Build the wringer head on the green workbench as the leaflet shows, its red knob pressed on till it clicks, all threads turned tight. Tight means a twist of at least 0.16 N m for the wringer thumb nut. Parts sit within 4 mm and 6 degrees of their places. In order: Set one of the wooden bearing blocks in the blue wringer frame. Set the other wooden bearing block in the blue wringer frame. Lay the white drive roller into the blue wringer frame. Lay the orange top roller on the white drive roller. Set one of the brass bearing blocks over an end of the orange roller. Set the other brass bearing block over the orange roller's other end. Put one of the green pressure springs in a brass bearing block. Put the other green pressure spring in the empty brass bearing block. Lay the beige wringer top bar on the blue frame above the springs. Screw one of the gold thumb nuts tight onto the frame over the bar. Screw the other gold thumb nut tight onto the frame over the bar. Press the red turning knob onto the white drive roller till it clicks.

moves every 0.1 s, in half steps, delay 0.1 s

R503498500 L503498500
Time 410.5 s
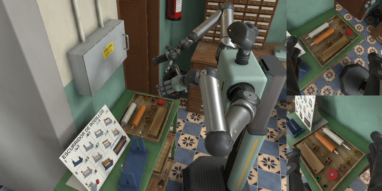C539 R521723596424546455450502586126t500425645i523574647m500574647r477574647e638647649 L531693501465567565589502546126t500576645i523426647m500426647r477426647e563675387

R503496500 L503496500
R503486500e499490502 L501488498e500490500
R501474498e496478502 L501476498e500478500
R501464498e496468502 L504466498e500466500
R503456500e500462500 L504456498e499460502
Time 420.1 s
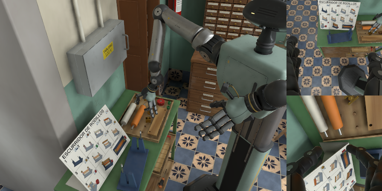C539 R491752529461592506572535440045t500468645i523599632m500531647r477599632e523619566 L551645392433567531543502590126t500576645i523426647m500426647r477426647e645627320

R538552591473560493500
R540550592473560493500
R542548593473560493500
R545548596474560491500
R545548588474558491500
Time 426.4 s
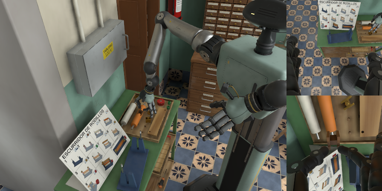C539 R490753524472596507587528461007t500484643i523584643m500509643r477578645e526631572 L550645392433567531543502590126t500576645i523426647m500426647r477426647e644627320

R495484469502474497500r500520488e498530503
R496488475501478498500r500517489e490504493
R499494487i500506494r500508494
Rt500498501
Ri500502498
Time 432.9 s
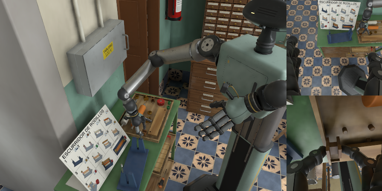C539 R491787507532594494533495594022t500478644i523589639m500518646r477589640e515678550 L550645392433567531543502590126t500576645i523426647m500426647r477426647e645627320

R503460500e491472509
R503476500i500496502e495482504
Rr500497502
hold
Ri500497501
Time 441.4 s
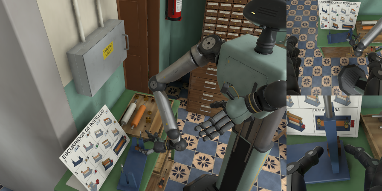C539 R490782473409533525526499597040t500470645i523600632m500528647r477601631e514697512 L551645391433567531543502590126t500576645i523426647m500426647r477426647e645627320

R544448490e492492504
R536448494490504500500t500501500m500499500
R519454501471512499500
R505462511455518498500
R502470518445524498500t500501500
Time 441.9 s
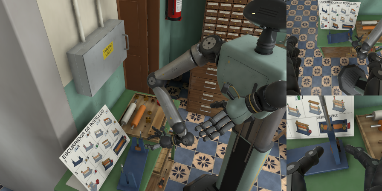C539 R499770471411538525531512594039t500470645i523600631m500527647r477601631e512694516 L551645391433567531543502590126t500576645i523426647m500426647r477426647e645627320

R505478523441526497500
R508482527440528494500
R508488530441530493500
R508492533443532494500
R509496536443534494500
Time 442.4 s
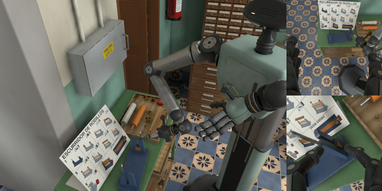C539 R500766478419555521554555563038t500471645i523600631m500527647r477601631e509684529 L551645391433567531543502590126t500576645i523426647m500426647r477426647e645627320

R508500537444538492500e502464553
R508502540447538492500
R510504541449540493500
R512506545450542494500
R512508548452544495500
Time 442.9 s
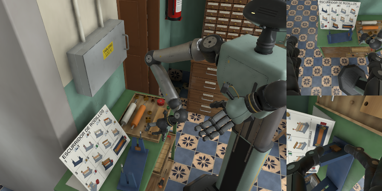C539 R503767488431570516572570506038t500471645i523600631m500527647r477601631e510675543 L551645392433567531543502590126t500576645i523426647m500426647r477426647e645627320

R510508549452546495500
R510510551453546496500
R511510554456548496500
R511510554458548497500
R513512561460552498500e559488569
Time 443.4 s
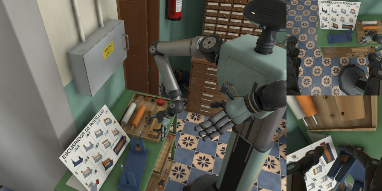C539 R505770502440579512563556446038t500471645i523600631m500527647r477601631e517668559 L550645391433567531543501590126t500576645i523426647m500426647r477426647e645627320

R512512560461552499500e553480560
R513514565463554501500
R511514564464556502500
R511514567467556501500
R512514570467558501500
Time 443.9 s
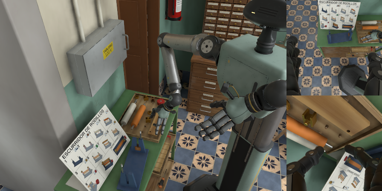C539 R508774519446583513523529407038t500471645i523600631m500527647r477601631e529662573 L551645392433567531543502590126t500576645i523426647m500426647r477426647e645627320

R512512572469558502500
R513512575472560505500
R512512580474562506500
R510510583474562506500
R509508587475562504500
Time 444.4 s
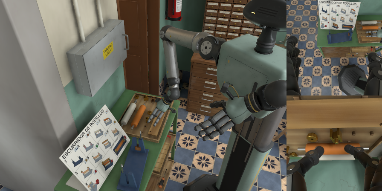C539 R511778540452586519468502405038t500471645i523600631m500527647r477601631e533654578 L551645392433567531543502590126t500576645i523426647m500426647r477426647e645627320

R510504590478562504500
R506500595479562502500
R504498598478564499500
R500494603479564495500
R496488605480564491500
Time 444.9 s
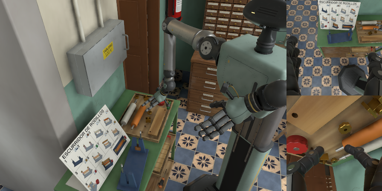C539 R512779566463589526421485441038t500471645i523600631m500527647r477601631e536643581 L551645392433567531543502590126t500576645i523426647m500426647r477426647e645627320

R494484606482562484500
R489484598484556481500
R489492578488548482500
R492510549492536487500
R497516525496520492500
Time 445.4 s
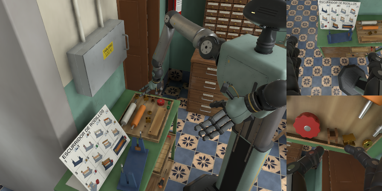C539 R510777591490596525401492490038t500471645i523600631m500527647r477601631e540634582 L551645392433567531543502590126t500576645i523426647m500426647r477426647e645627320

R499510509498508496500
R502500501
hold
hold
R502522501502498501500
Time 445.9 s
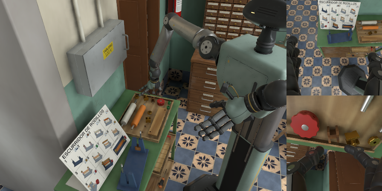C539 R510779593494597524400495496038t500471645i523600631m500527647r477601631e538637582 L551645392433567531543502590126t500576645i523426647m500426647r477426647e645627320

R500544503
R500548503
R501540506
R502532504
R503524502
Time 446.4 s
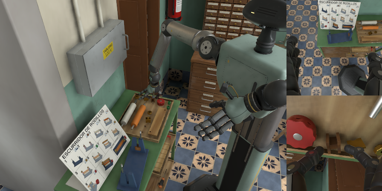C539 R509790594494597524400495496038t500471645i523600631m500527647r477601631e535645580 L550645392433567531543502590126t500576645i523426647m500426647r477426647e645627320

R503514502
hold
hold
Rt500502500i500503498m500498500r500502498
Rt500505500m500495500
Rm500495500
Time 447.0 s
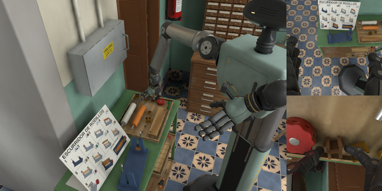C539 R509793594494597524400494496037t500471645i523601631m500527647r477601631e534649579 L550645392433567531543502590126t500576645i523426647m500426647r477426647e645627320

Rt500505500m500495500
Rt500505500m500495500
Rt500501500m500499500
Rt500504499i500499501m500493498r500501499
Rt500508497i500494505m500487495r500498501
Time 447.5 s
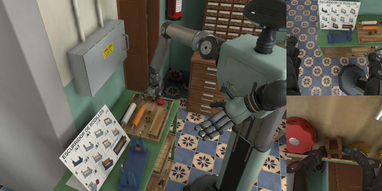C539 R509793594494597524400494496026t500477645i523603629m500521647r477600631e534649579 L550645392433567531543502590126t500576645i523426647m500426647r477426647e645627320

R501496498t500512496m500482493r500495504
R501488498i500494505m500484494r500494505
R503476500i500494505r500495503
R503462500i500493505m500484494r500497502
R502454497i500493505r500498502
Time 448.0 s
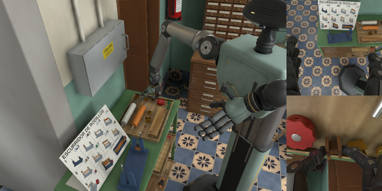C539 R509789594494597524400495496022t500478644i523595636m500519646r477591639e535646580 L550645392433567531543502590126t500576645i523426647m500426647r477426647e645627320

R503452500500498500500i500493504r500494503
R503460500t500511496i500493504r500496502
R503476500i500494504r500499500
Ri500493503
hold
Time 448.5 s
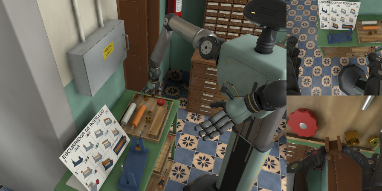C539 R509780594493597524400494495022t500479644i523585642m500519646r477583644e538637581 L551645392433567531543502590126t500576645i523426647m500426647r477426647e645627320

hold
R505478486497496500500i500497501e513486506
R509458470493492500500e526464511
R513448443484488501500
R518450419479484502500
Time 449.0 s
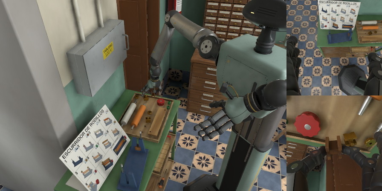C539 R510775589493598520401494491022t500479644i523578645m500519646r477583644e541633583 L550645392433567531543502590126t500576645i523426647m500426647r477426647e645627320

R517452404474482501500
R514458394470482504500
R512464390468484504500
R513470389467484506500
R510472389464482509500
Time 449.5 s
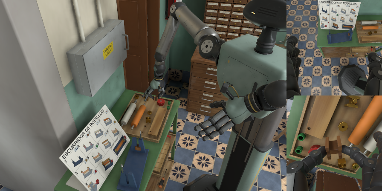C539 R513763561488599493404487477022t500479644i523578645m500519646r477583644e548622584 L550645392433567531543502590126t500576645i523426647m500426647r477426647e645627320

R507474390463482511500
R505478389463482511500
R502480386464484513500
R499482387462484515500
R497484387462482515500
